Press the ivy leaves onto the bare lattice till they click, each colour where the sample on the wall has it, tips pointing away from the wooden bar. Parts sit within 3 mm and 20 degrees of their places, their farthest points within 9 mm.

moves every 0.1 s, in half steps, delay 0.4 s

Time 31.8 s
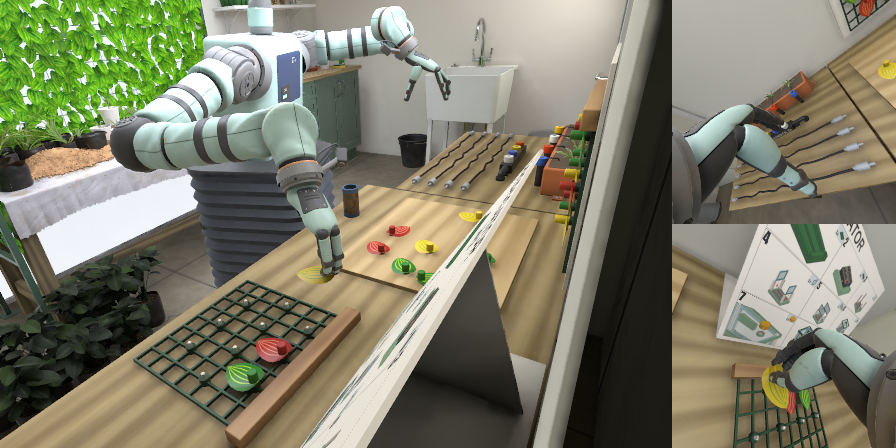C527 R489578371501600500526500403004t513531604i521549605m506546605e413540420 L557547521500600500403500524080t513510603i518411604m503410605e548513600

R496520501500516500500t500513496m499496498
R500508503
R497498502500502500500
R497496502
hold
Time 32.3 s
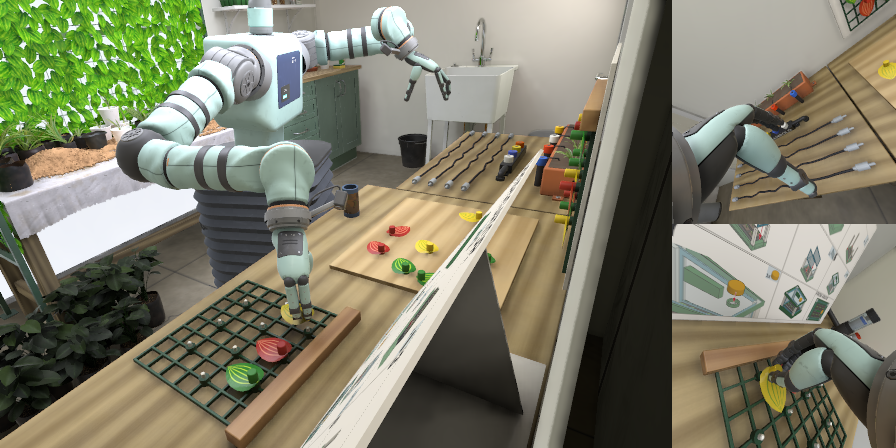C527 R481590365500600500498500400004t514530605i520549605m506545605e414545421 L557547521500600500403500524080t513510603i518411604m503410605e548513600

R500496503500498500500
R500498503499490498500
R501502502499482498500
R501504502499486498500
R500504503500492500500
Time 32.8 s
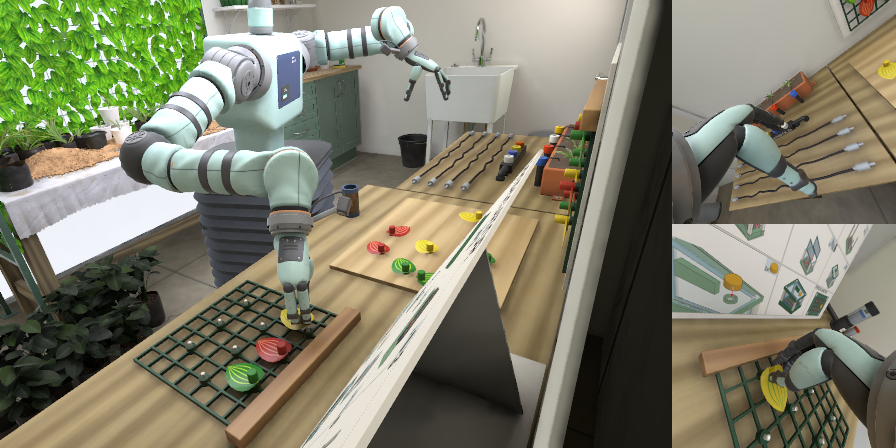C527 R481592365500600500493500400004t513531605i520549605m505545605e414546421 L557547521500600500403500524080t513510603i518411604m503410605e548513600

R500506503500496500500
R498506501
hold
Rt500513495m500497498
hold
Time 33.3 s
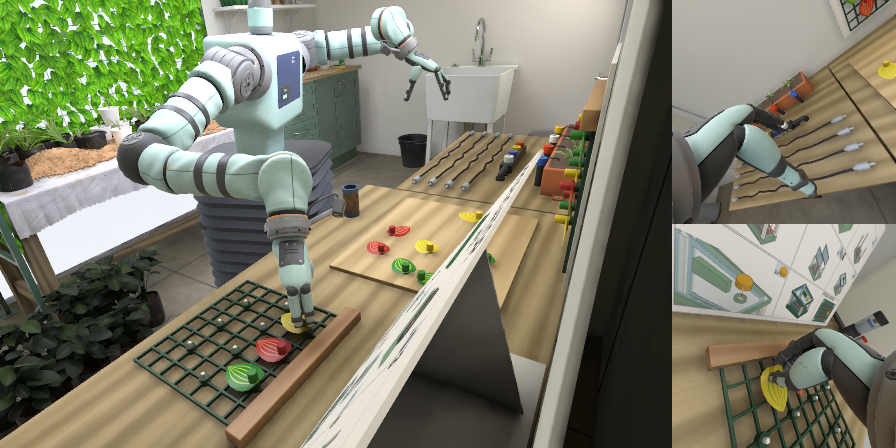C527 R482594365500600500503500400004t513531605i520549605m505545605e413547422 L557547521500600500403500524080t513510603i518411604m503410605e548513600

hold
R500500503
R500504503
R498510501
R497516502
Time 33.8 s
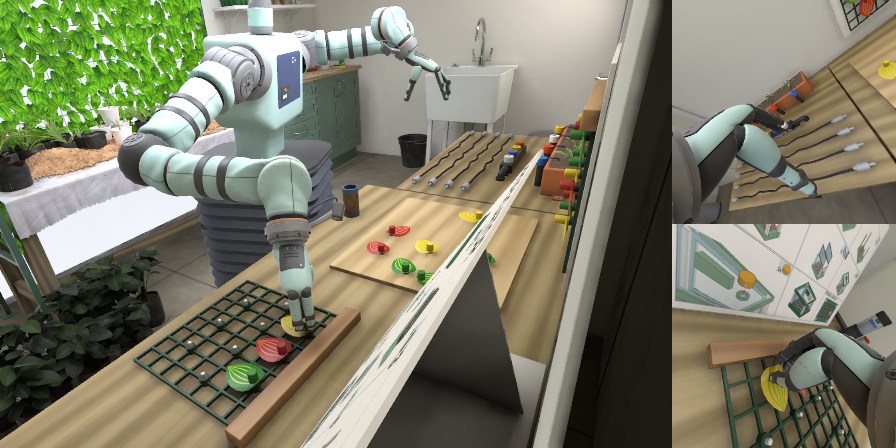C527 R482595365501600500504500400004t513531605i520549605m505545605e413547422 L557547521500600500403500524080t513510603i518411604m503410605e548513600

R497516502
R498514501
R498514501
hold
Rt501510497i499495499m500496499
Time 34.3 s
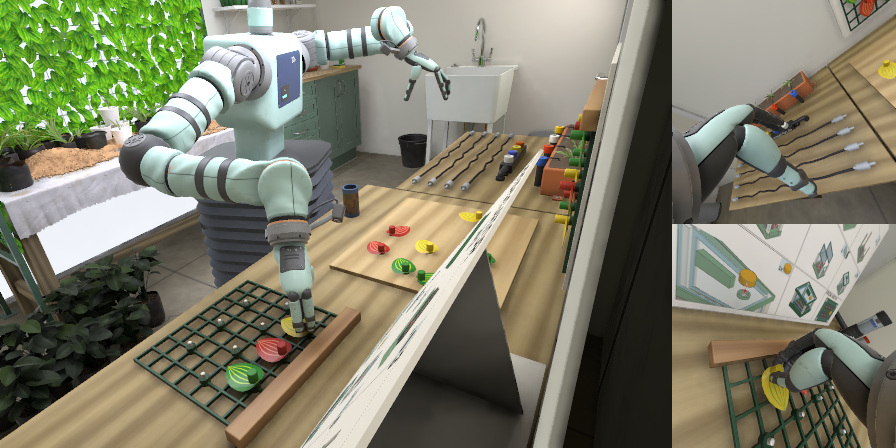C527 R482596365501600499504499400003t513531604i520549605m505545604e413548423 L557547521500600500403500524080t513510603i518411604m503410605e548513600

R498508501t500503499i500498499m500499499
R498504501t500499500i500501500m500501500
R498498501t500498500i500501500m500501500
R498492501t500498500i500502500m500502500
R498486504t500498500i500503500m500503500
R498478504t500495500i500506500m500509501
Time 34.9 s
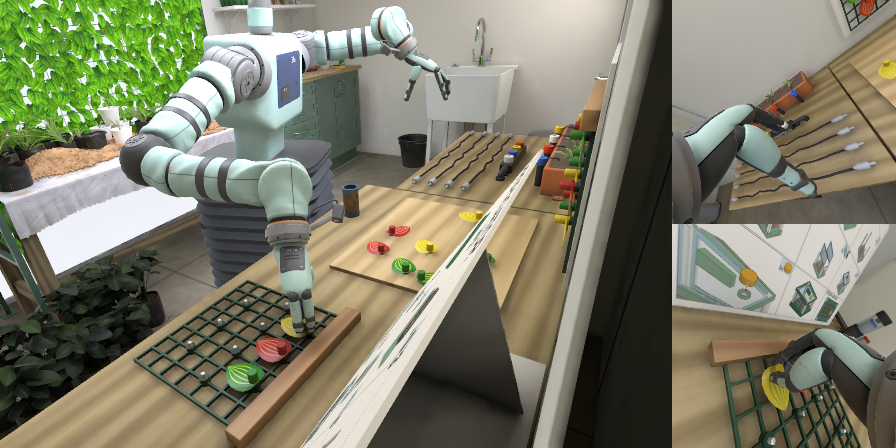C527 R482596365501600499504499400004t513531604i520550606m505545604e413548423 L557547521500600500403500524080t513510603i518411604m503410605e548513599

R499462506500498500500t500492500i500508500m500513501
R504446512500494500500i500506500m500510501
R514432525500494500500i500503500
R523424540500494500500m501501500
R534430559500494500500
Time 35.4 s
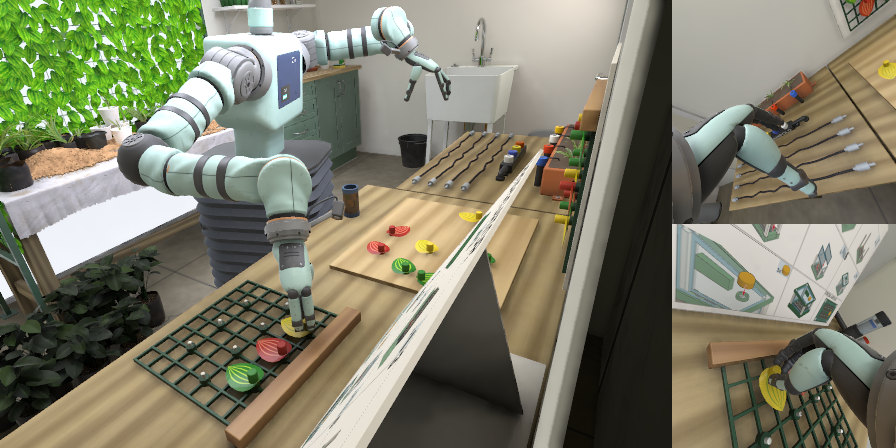C527 R482594365501600500504500400011t513527604i520553605m505549604e413547422 L557547521500600500403500524080t513510603i518411604m503410605e548513600

R545438576501492502500
R552450586501492502500
R556466591502494499500
R557480592502494499500
R556490595503492500500
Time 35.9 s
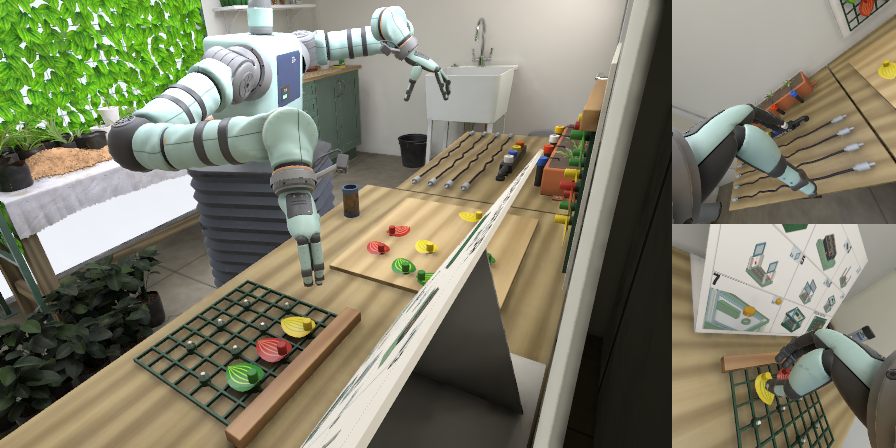C527 R487577374501600499509499400026t512520604i520559605m505558605e412539420 L557547521500600500403500524080t513510603i518411604m503410605e548513600

R555506594503494500500e564468485
R552520589502494499500e570506490
R545536576502494499500
R538550564503492500500
R525552544502492499500
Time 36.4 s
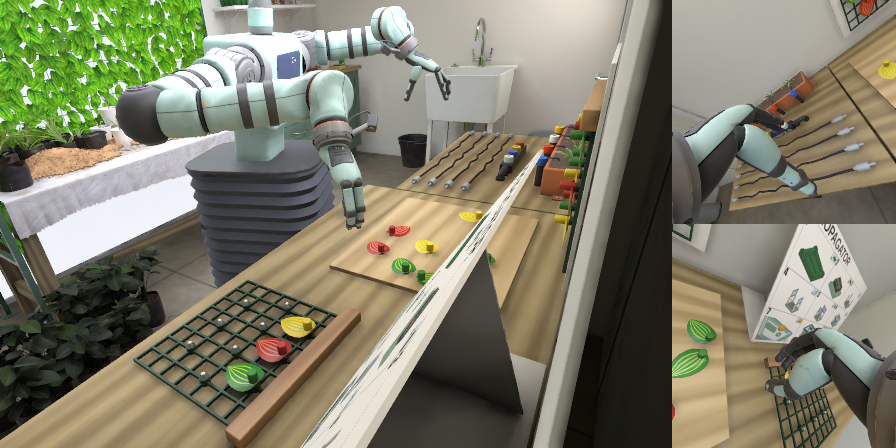C527 R503570398500600500516500401026t512520604i520559605m506558605e424525415 L557547521500600500403500524080t513510603i518411604m503410605e548513600

R512546526502492499500
R504534515502494499500
R500522507502494499500
R498508501500496500500
R498500501
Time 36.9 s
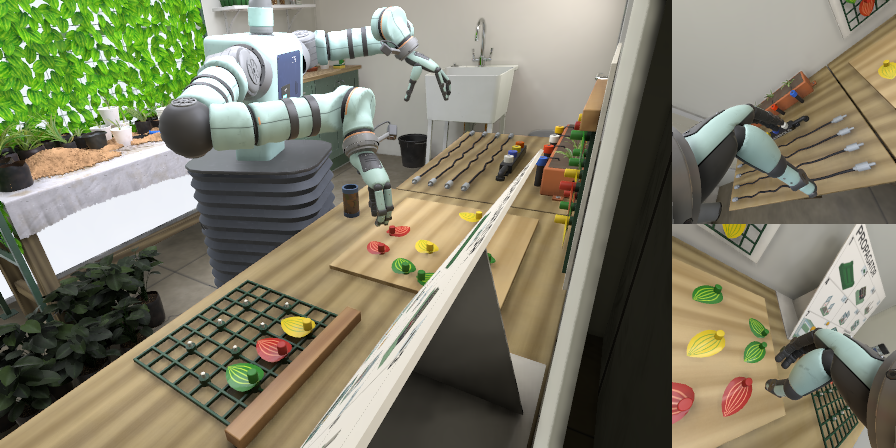C527 R514581416500600500522500403026t512520604i520559605m506558605e438534414 L557547521500600500403500524080t513510603i518411604m503410605e548513600

hold
hold
Re500512503
R500496503e498542511
Re497572522
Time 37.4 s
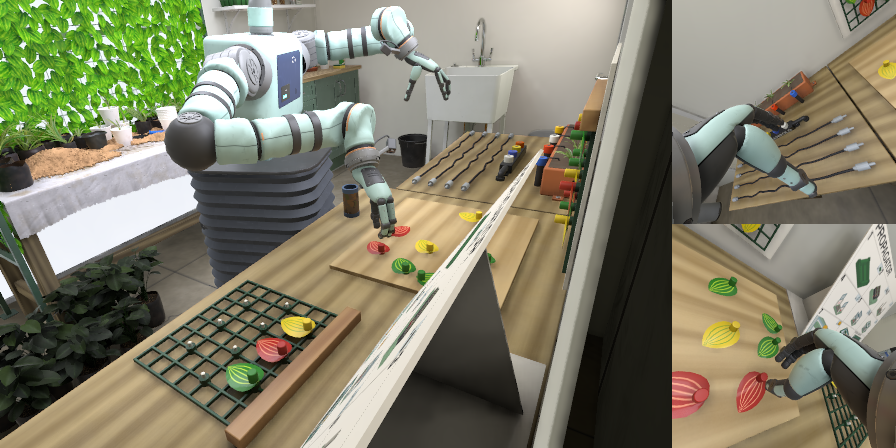C527 R515587418500600501526501404026t512520604i520559605m506558605e438539415 L557547521500600500403500524080t513510603i518411604m503410605e548513600

Re498584531
Re503588540
Re508588547
Re513580550
Re512552536
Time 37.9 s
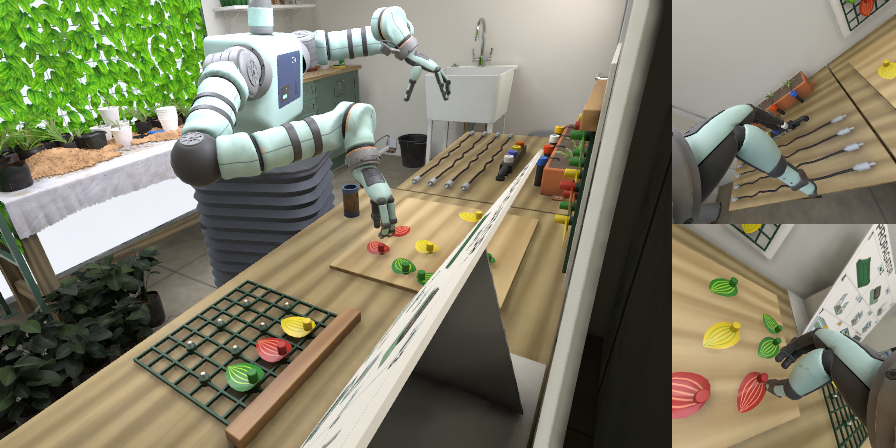C527 R515587418500600501527501404026t512520604i520559605m506558605e437547417 L557547521500600500403500524080t513510603i518411604m503410605e548513600

hold
hold
R498498501t500501500
R497512502t500505500i500495500m500495500
R497526502
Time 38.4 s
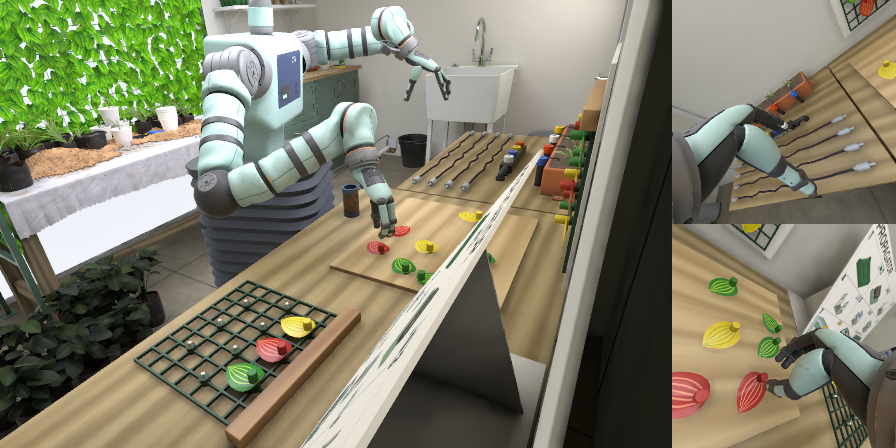C527 R515587418500600501526501404026t512520604i520559605m506558605e439568429 L557547521500600500403500524080t513510603i518411604m503410605e548513600

R498530504499498498500t500505500i500495500m500495500
R498528501t500504500i500495500m500495500
R498520501t500504500i500495500m500495500
R498510504t500504500i500495500m500495500
R498504504t500504500i500495500m500495500
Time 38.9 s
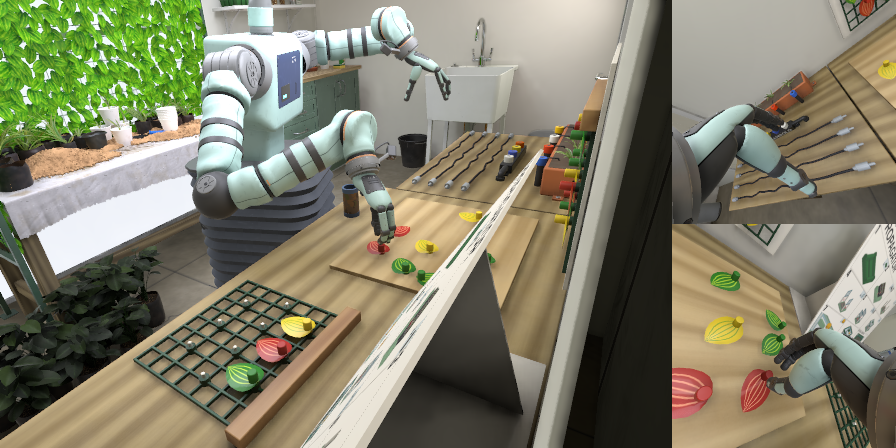C527 R515591418500600501527501404018t513524604i520555605m506554605e438569429 L557547521500600500403500524080t513510603i518411604m503410605e548513600

Rt500504500i500494500m500495500
R498498501t500502499i500499499m500499499
Rt501506498i499498499m499498499
Rt501512496i499497498m499497498
Rt501513496i499495498m499495498
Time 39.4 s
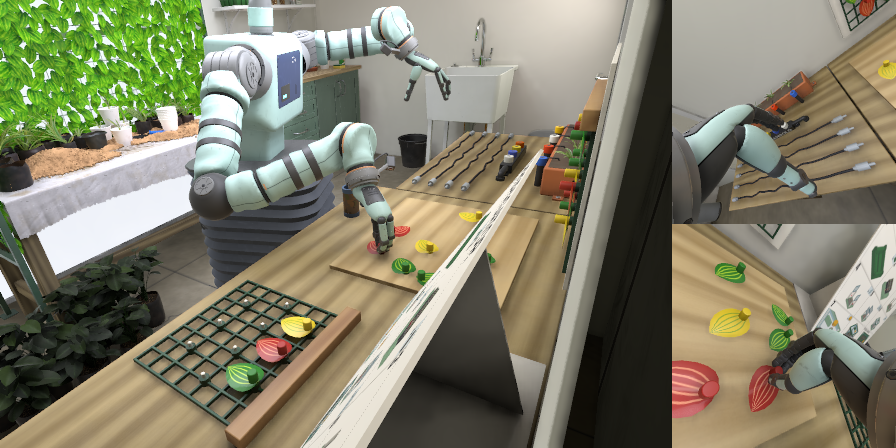C527 R515596418500600500527500404007t513528605i520548606m506548606e436570430 L557547521500600500403500524080t513510603i518411604m503410605e548513600

Ri499494498
Rm500494497
R500492503i498493498
R498482501498498501500
R496472501500494500500
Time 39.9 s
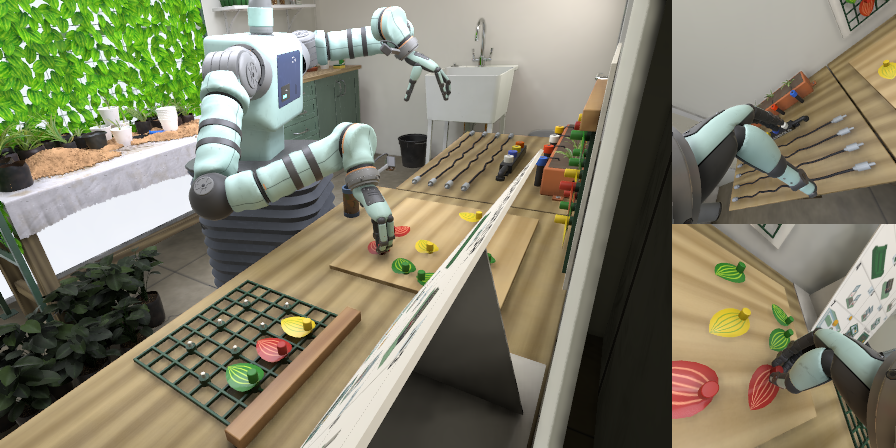C527 R515596418500600500527500404005t513530604i520548605m505548605e436570430 L557547521500600500403500524080t513510603i518411604m503410605e548513600

R490454493500490500500
R480438483500488500500
R465436466500486500500
R452440449500486500500
R443450440500486500500
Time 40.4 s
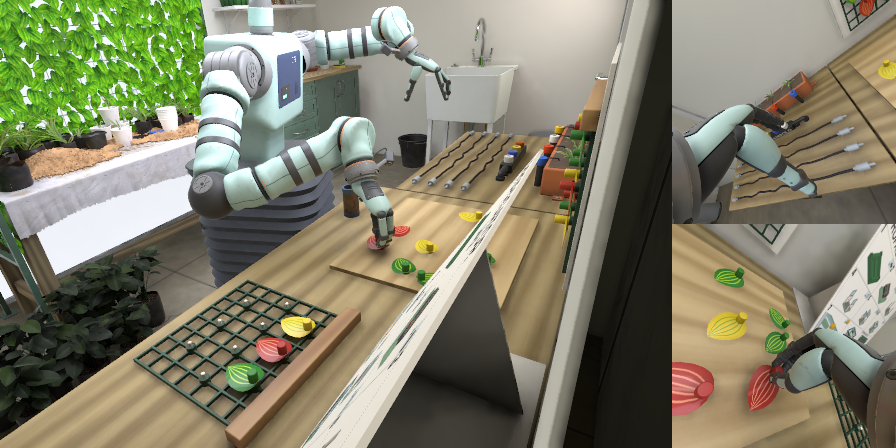C527 R514592417500600500530500405005t513530604i520548606m505547605e436569430 L557547521500600500403500524080t513510603i518411604m503410605e548513600

R438462437500486500500
R435470434497486500500e444498515
R437476432497486500500e453506520
R436482431498486501500e460506520
R433486430498486501500
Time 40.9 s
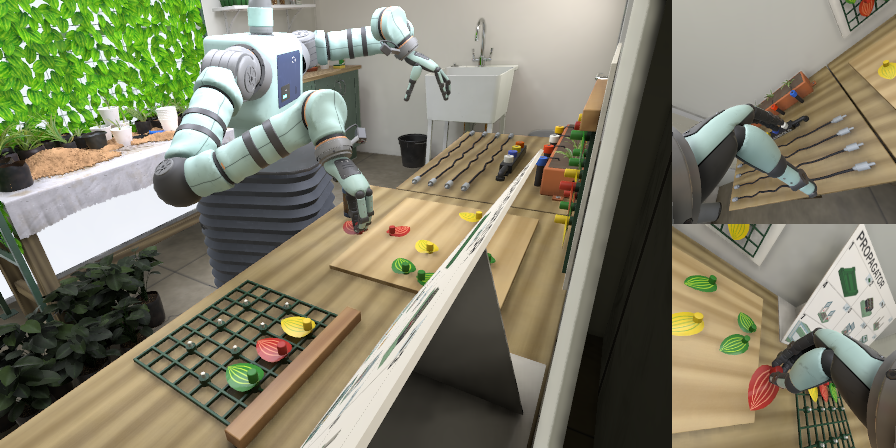C527 R502577404500600501543501410005t513530604i520548606m505547605e424559425 L557547521500600500403500524080t513510603i518411604m503410605e548513600

R431492432498486501500
R434496432498486501500
R434500432498486501500
R434504432498486501500e495506506
R434508432498486501500e502506503
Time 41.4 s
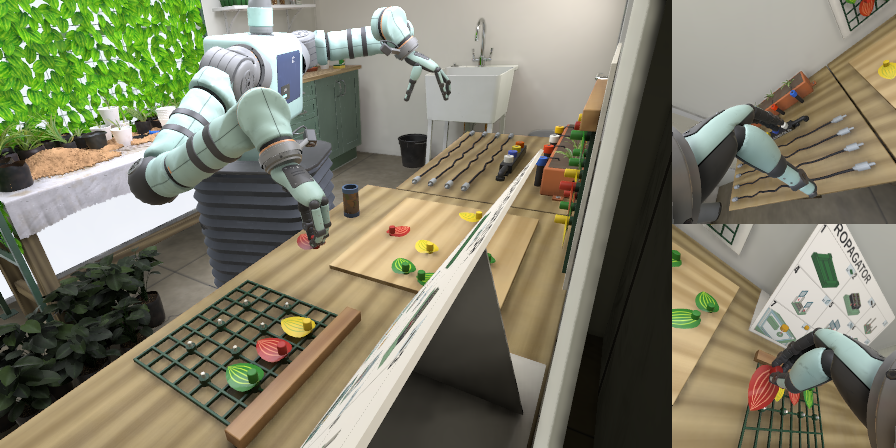C527 R484572385501600500555500416005t513530604i520548606m505547605e410560430 L557547521500600500403500524080t513510603i518411604m503410605e548513600

R436512431498486501500e506500498
R437520432498486501500e510498493
R438528437498486501500
R444536442498486501500
R452542449497486502500
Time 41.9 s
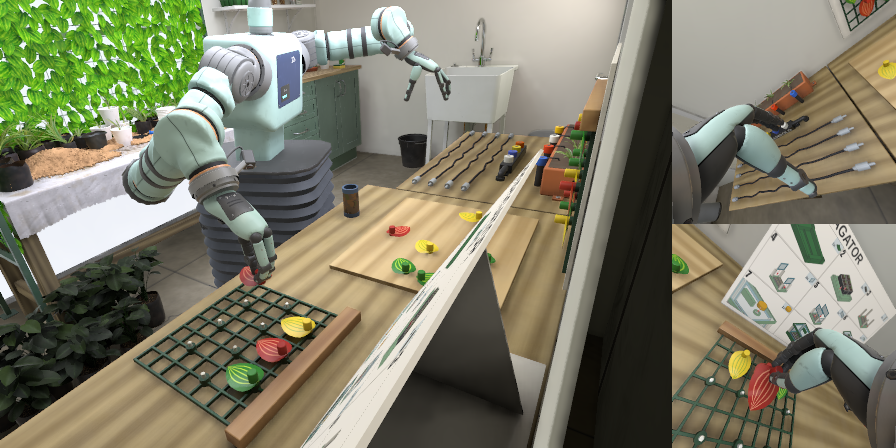C527 R468574367501600501565500424005t513530604i520548606m505547605e406560432 L557547521500600500403500524080t513510603i518411604m503410605e548513600

R464548465497486502500
R478544481498486501500
R491532492498486501500
R497520500498488501500
hold
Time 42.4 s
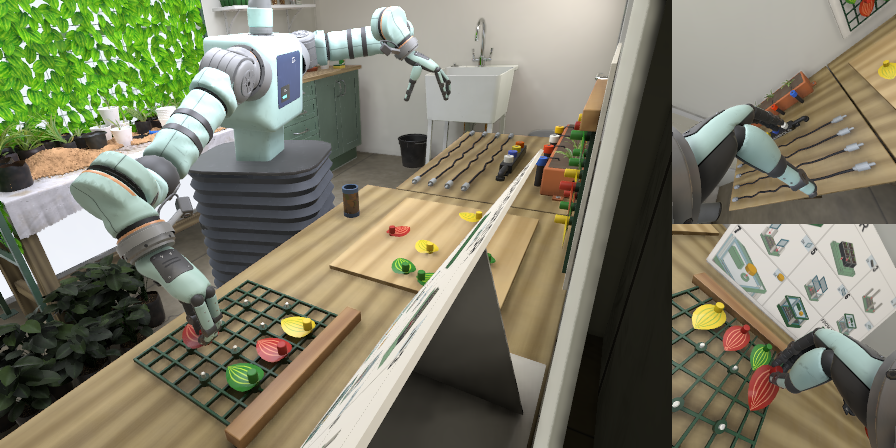C527 R450585348501600500576500435005t513530604i520548606m505547605e410559429 L557547521500600500403500524080t513510603i518411604m503410605e548513600

R500498503
hold
hold
R498500501500496500500
R498506501500492500500t500511496i499493497m500495498
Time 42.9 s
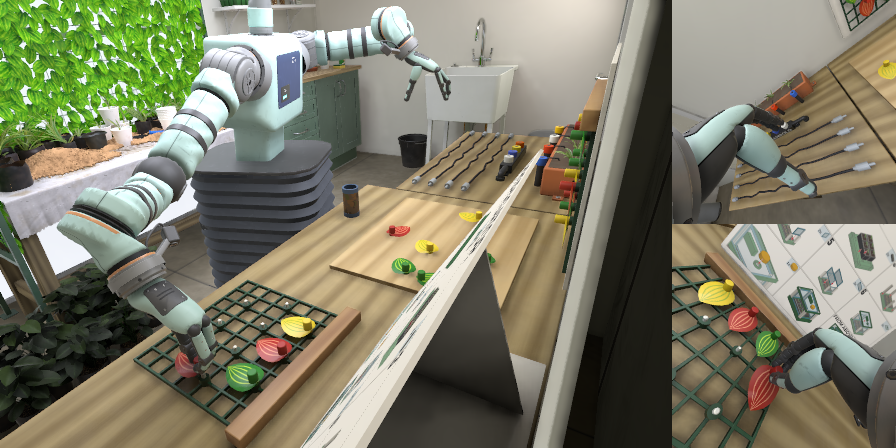C527 R449592346500600500582500442005t513530604i520548606m505547605e413559428 L557547521500600500403500524080t513510603i518411604m503410605e548513600

R500508503
R500508503
hold
hold
hold
R498496501499506498500
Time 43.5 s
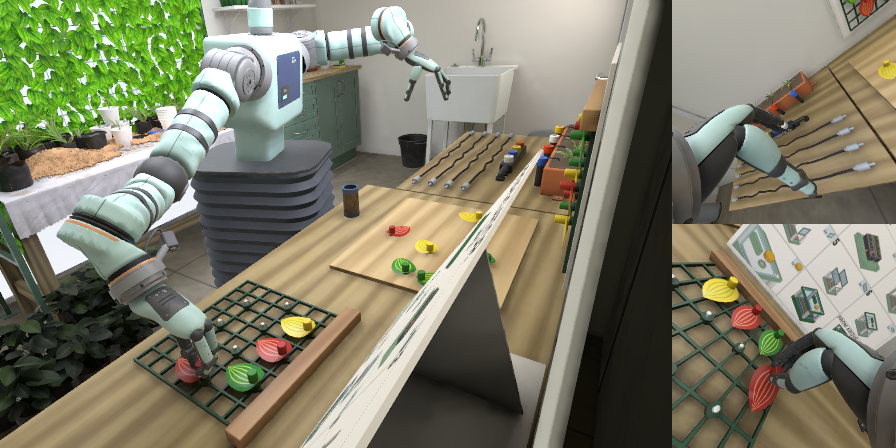C527 R449594346500600500583500445005t512530604i520547605m505547605e414559427 L557547521500600500403500524080t513510603i518411604m503410605e548513600

R498498501499510498500
R498500504500508500500
R498504504
R498510501
R498516501
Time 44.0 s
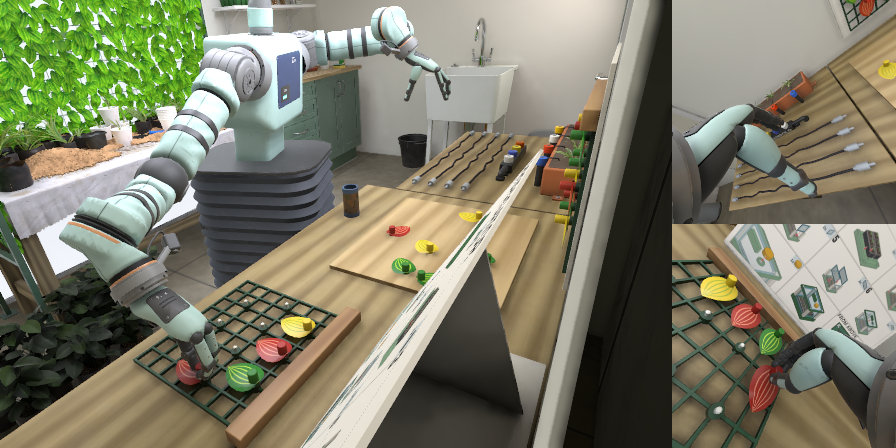C527 R449595346501600500582499442005t512530604i520547605m506547605e414560428 L557547521500600500403500524080t513510603i518411604m503410605e548513600

R497516502
hold
hold
hold
R497508502t501509498i499496499m500496499
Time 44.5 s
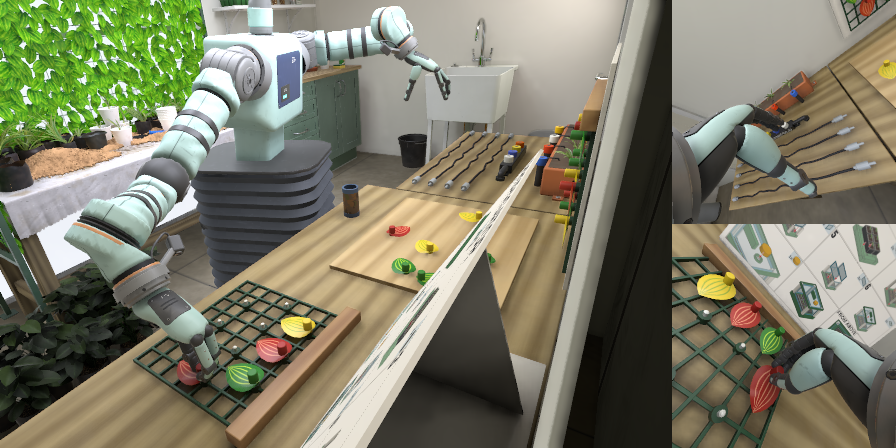C527 R449596346501600499580499440005t512530604i520547605m506547605e415560428 L557547521500600500403500524080t513510603i518411604m503410605e548513600

R497504502t500503500i500499500m500499500
R498498501t500499500i500501500m500501500
R498494501t500499500
R498488504t500498500i500502500m500502500
R499478506t500498500i500502500m500503500
R504462509500504500500t500494500i500507500m500507500
R514450515500508500500t500493500i500509500m500509500
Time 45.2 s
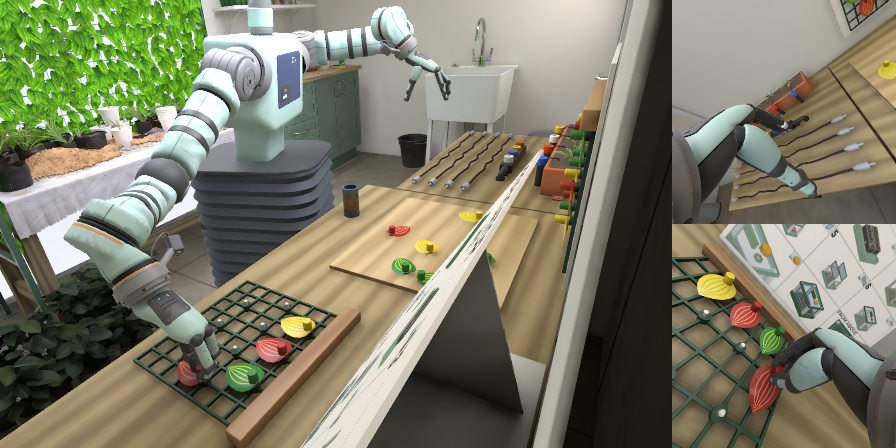C527 R449596346501600499580499440006t512529604i520547605m506547605e414560428 L557547521500600500403500524080t513510603i518411604m503410605e548513599

R532444529500510500500t501494500e492502506
R550442543500512500500
R564450552500512500500
R572460559502510499500
R574466562502510499500
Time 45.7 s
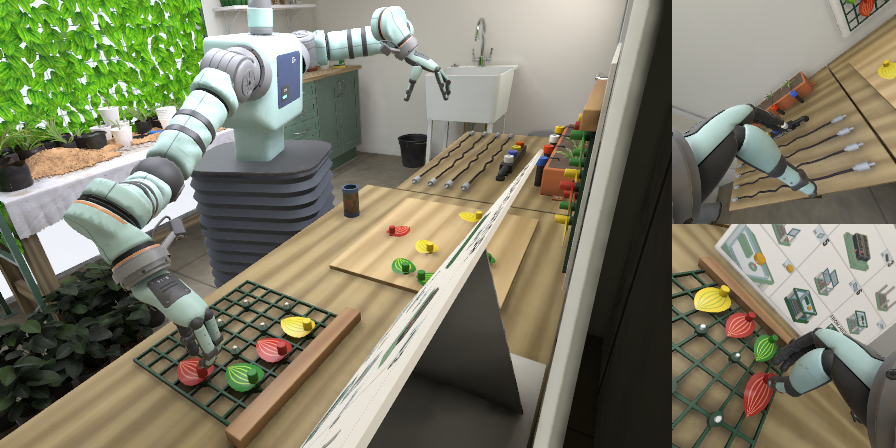C527 R450589347500600500578500438018t512523605i520554605m506554605e412559429 L557547521500600500403500524080t513510603i518411604m503410605e548513600

R575470564502510499500
R576476565502510499500e518504494
R579480566500510497500
R579484566500510497500
R578486564502510499500
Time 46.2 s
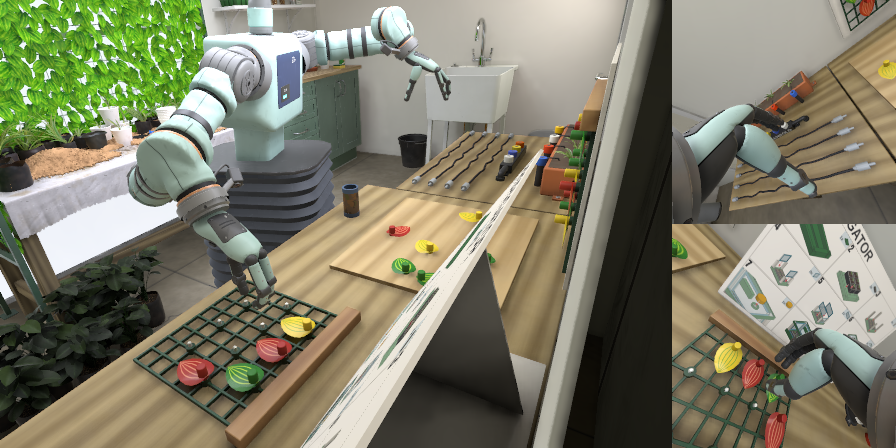C527 R468577361500600500571500430025t513520604i520558605m506558605e410560430 L557547521500600500403500524080t513510603i518411604m503410605e548513600

R578490564502510499500
R576492565502510499500e548492481
R576494565500510500500e556494481
R579498566500510500500e561492482
R579502566502510499500e569496486
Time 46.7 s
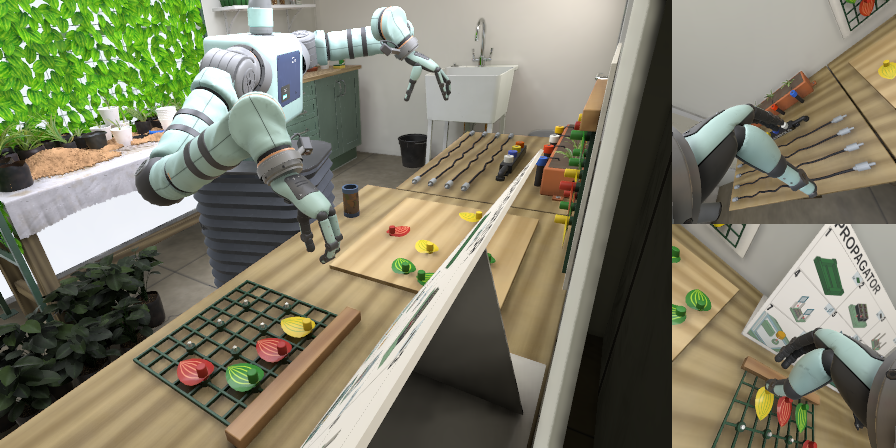C527 R490573378500600500564500423026t513520604i520558605m506558605e415559427 L557547521500600500403500524080t513510603i518411604m503410605e548513600

R576504565502510499500e574500492
R575510564502510499500e579508498
R575514564502510499500
R569524558500510497500
R561530552500510497500
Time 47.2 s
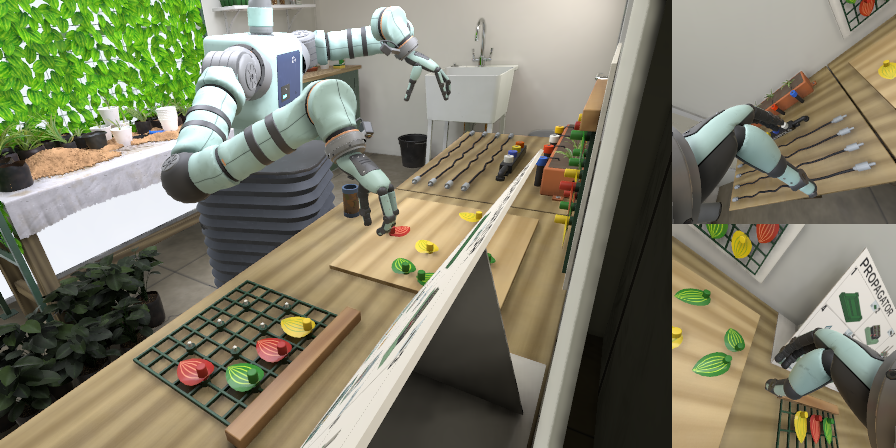C527 R513573396499600500555500417026t513520604i520558605m506558605e431557422 L557547521500600500403500524080t513510603i518411604m503410605e548513600

R546534541502510499500
R530536530502510499500
R513528518500510500500
R503518508500510500500
R500508503
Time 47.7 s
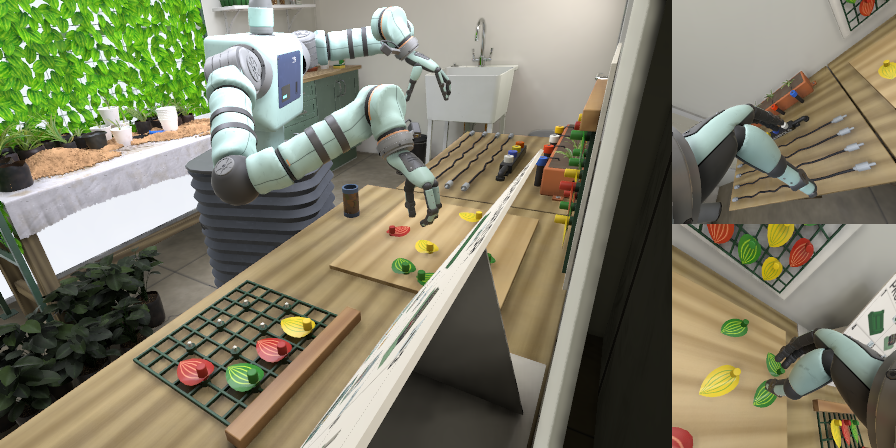C527 R533579412500600500546500411026t513520604i520558605m506558605e452561424 L557547521500600500403500524080t513510603i518411604m503410605e548513600

hold
hold
hold
R497512502499502498500t500506500i500495500m500495500
R497528502
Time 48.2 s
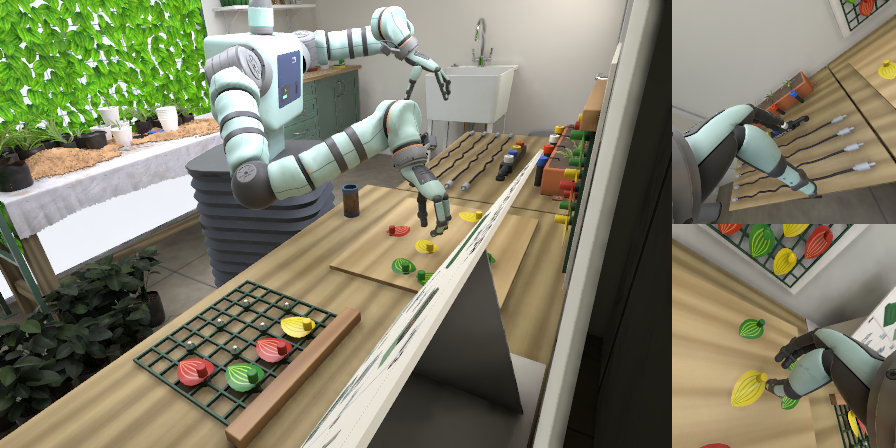C527 R538587416500600501539501408026t513520604i520558605m506558605e457565428 L557547521500600500403500524080t513510603i518411604m503410605e548513600

R498532501i500495500m500495500
R498528501t500505500i500495500m500495500
R497520502t500504500i500495500m500495500
R497510502t500504500i500495500m500495500
R498504501t500505500i500495500m500495500
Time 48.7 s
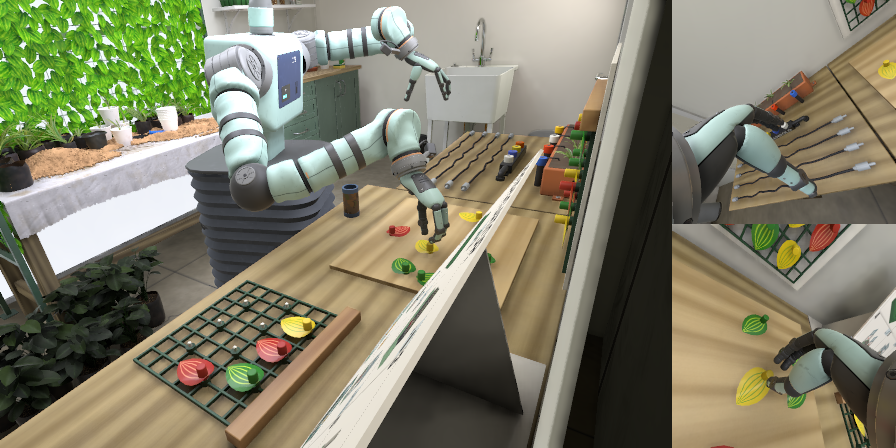C527 R537592416500600501538500407017t513525605i520554605m506554605e456566429 L557547521500600500403500524080t513510603i518411604m503410605e548513600

Rt500503500m500495500
Rt500502499i499499499m500499499
Rt501507497i499497498m499498498
Rt501512496i498495498m499496497
R500498503t501513496i499494498
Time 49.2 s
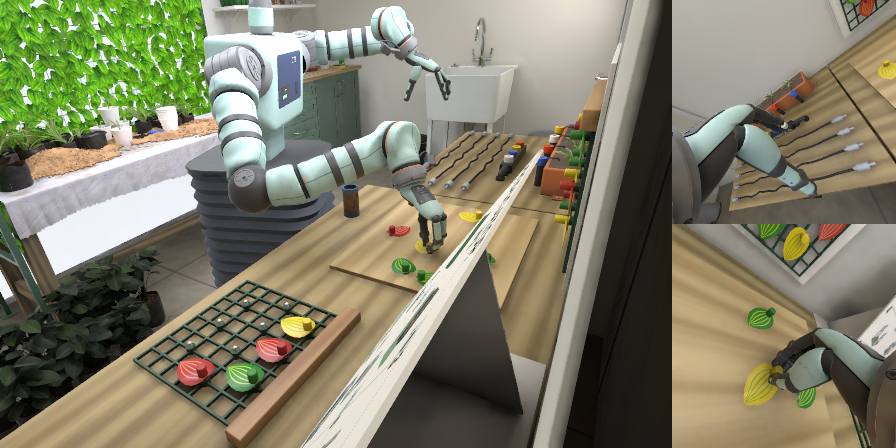C527 R537596415500600501538500407007t513529605i521548606m506548606e455567430 L557547521500600500403500524080t513510603i518411604m503410605e548513600

Rm500495498
R497492502t501511496
R497486502499498498500
R497472500499494498500
R492456496500488500500
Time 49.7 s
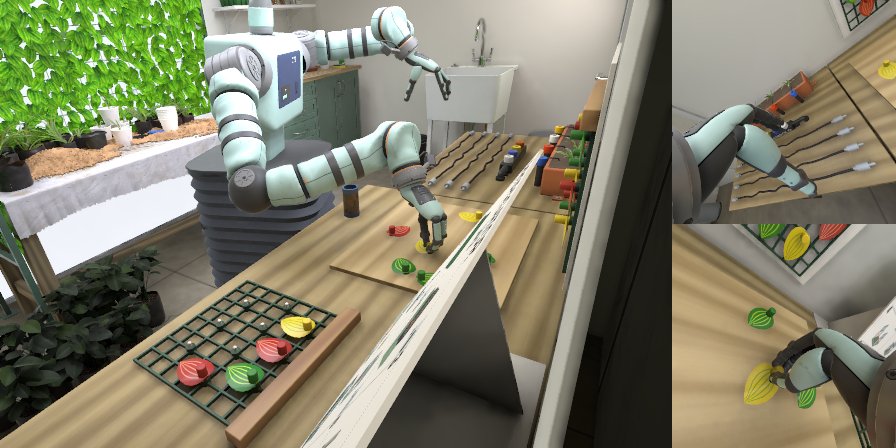C527 R537596415500600501538500407005t513530604i520548605m505548605e455567430 L557547521500600500403500524080t513510603i518411604m503410605e548513600

R478442487498484501500
R461434474500484500500
R441438462500484500500
R426448451500482500500
R418458444500482500500
